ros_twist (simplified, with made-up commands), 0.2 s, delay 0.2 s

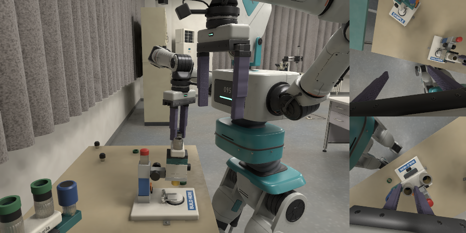R 359 6 1006, 5 -2 -100, 89 46 3, 40. L 401 330 1178, 0 0 -100, 0 -100 0, 128. Base. Camera 694 785 1284, -37 -90 -24, -92 38 0

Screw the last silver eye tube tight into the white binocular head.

right_twist: {linear: {x: 0.001, y: 0.000, z: -0.001}, angular: {x: 0.09, y: -0.04, z: -1.42}}
right_gripper: {position: 0.000}
left_twist: {linear: {x: 0.000, y: 0.000, z: 0.000}, angular: {x: 0.00, y: 0.00, z: 0.00}}
left_gripper: {position: 0.128}
cmd_vel: {linear: {x: 0.000, y: 0.000}, angular: {z: 0.00}}
